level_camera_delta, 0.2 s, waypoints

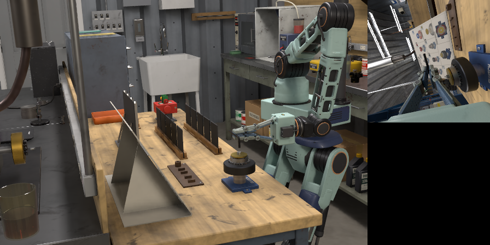R 158 421 1482, -97 0 -24, 0 100 0, 6. Base. Camera 1419, -1 24 97, 100 5 0

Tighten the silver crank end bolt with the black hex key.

R498513501500499499494 B500500500
